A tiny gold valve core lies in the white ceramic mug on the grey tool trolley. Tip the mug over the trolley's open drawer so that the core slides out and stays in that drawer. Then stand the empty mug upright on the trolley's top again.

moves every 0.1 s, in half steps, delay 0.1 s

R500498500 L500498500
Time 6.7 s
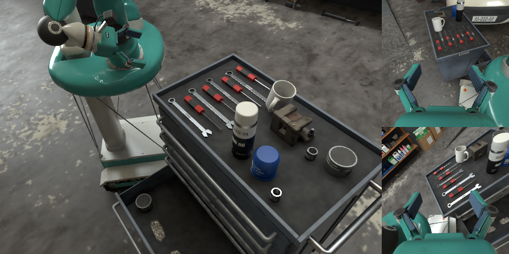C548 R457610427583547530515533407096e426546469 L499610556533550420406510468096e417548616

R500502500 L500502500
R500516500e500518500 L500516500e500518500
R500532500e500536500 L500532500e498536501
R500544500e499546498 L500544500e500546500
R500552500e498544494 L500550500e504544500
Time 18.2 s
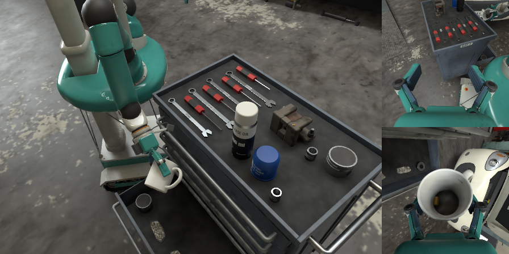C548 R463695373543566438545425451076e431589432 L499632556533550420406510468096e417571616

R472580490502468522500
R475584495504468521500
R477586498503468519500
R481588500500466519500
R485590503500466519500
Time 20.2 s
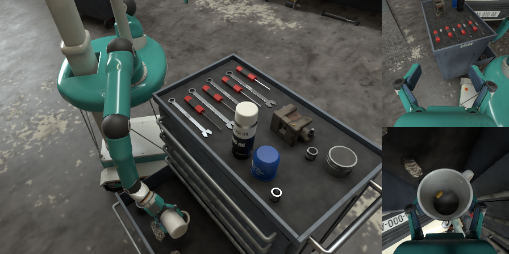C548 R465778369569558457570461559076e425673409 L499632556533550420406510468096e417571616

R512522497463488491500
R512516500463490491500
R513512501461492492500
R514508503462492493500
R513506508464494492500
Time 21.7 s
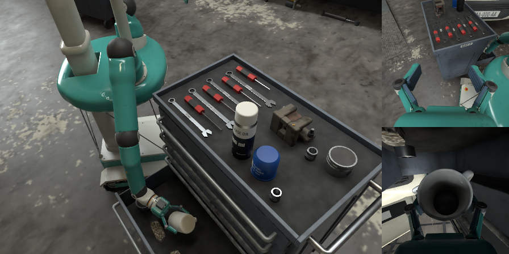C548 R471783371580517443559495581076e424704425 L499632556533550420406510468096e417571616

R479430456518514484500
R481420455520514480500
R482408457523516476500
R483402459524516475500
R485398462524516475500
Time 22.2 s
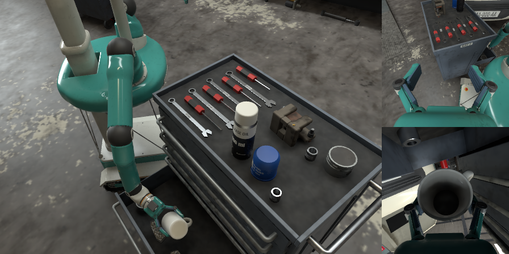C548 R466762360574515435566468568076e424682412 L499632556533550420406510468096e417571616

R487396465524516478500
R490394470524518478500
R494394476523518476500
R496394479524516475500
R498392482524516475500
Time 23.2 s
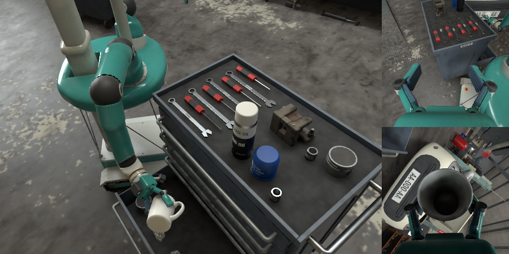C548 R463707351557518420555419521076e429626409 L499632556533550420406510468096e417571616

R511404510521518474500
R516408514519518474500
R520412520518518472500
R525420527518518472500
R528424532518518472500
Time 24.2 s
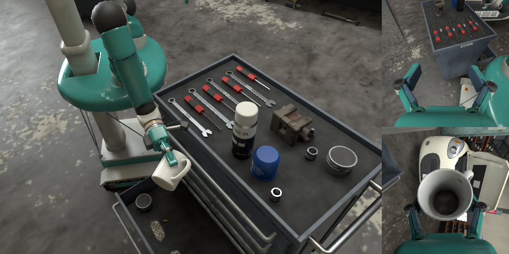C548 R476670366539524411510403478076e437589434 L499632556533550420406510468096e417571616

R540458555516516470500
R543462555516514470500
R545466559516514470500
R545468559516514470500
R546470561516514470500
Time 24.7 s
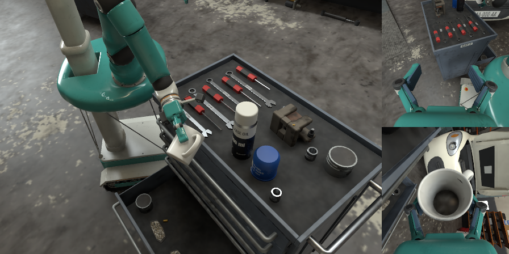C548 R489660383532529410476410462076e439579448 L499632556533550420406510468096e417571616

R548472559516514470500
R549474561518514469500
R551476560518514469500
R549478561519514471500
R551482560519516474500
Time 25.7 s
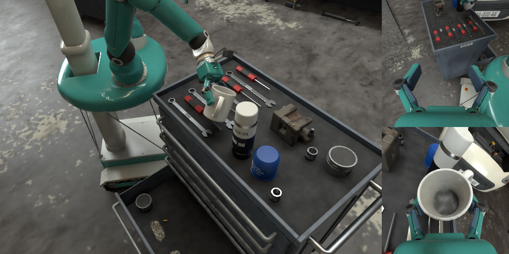C548 R514651413526546415427451452076e445576457 L499632556533550420406510468096e417571616

R558498534521518474500
R558500527520518475500
R560506516520518475500
R561514506521518474500
R560526490521518474500
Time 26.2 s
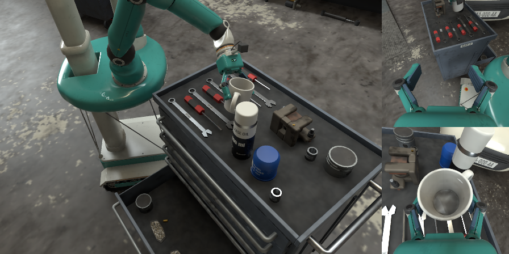C548 R532653420523558422410482460076e458580460 L499632556533550420406510468096e417571616

R554536477521518477500
R543546474517514482500
R529548482510510486500
R512544490
R502536496
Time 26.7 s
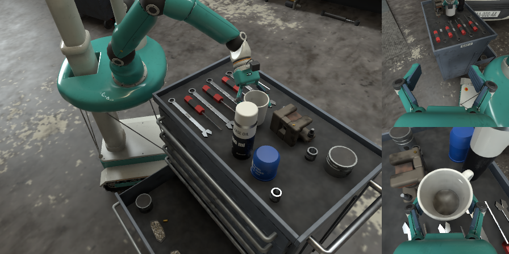C548 R542666415523564427404501470076e469589457 L499632556533550420406510468096e417571616

R498526501
R498516501
R498506501
hold
R497502499
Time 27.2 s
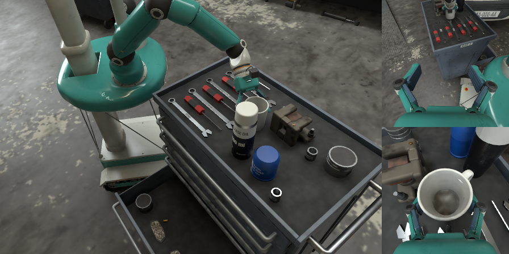C548 R542670415524563426405501470076e471590457 L499632556533550420406510468096e417571616

hold
R497504499503500501520
hold
hold
hold
hold
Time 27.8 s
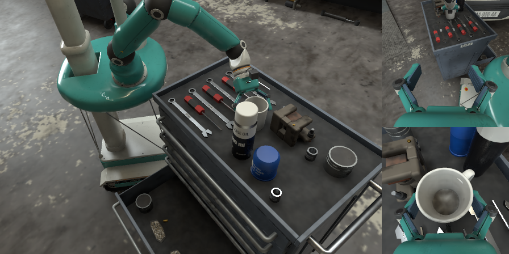C548 R542671415523564427405501470096e471590457 L499632556533550420406510468096e417571616

hold
R498494501
R495482515
R489468531
R485454543
R484442549
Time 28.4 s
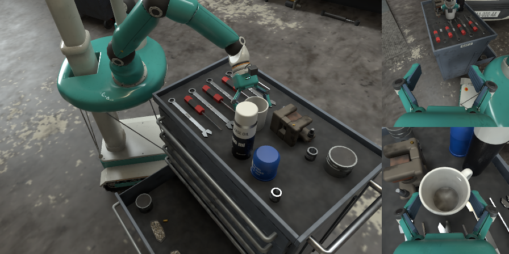C548 R541668419524564427405501470096e469588458 L499632556533550420406510468096e417571616

R483434551
R484428549
R487432539
R491442527
R496466512
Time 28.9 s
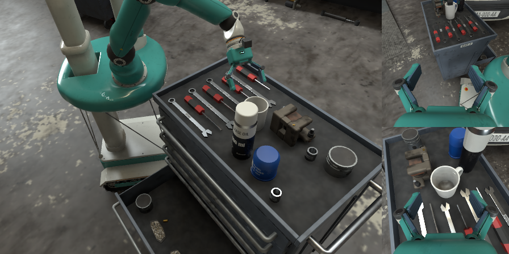C548 R537649432524564427405501470096e459579464 L499632556533550420406510468096e417571616

R498488504
hold
R500498500
hold
hold
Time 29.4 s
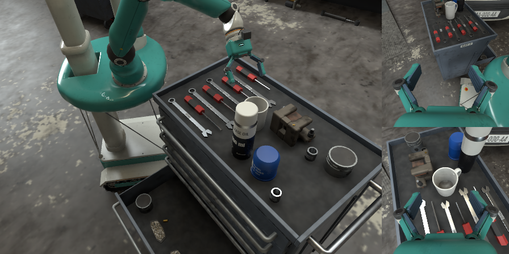C548 R537647433523564427405501470096e459579464 L499632556533550420406510468096e417571616

hold
hold
hold
hold
hold
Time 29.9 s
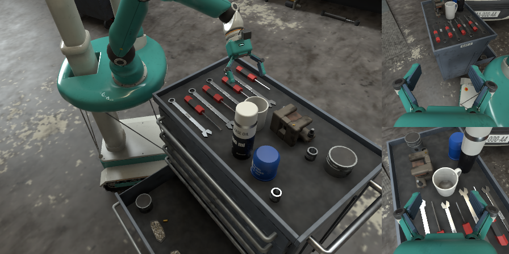C548 R537647433523564427405501470096e459579464 L499632556533550420406510468096e417571616

done
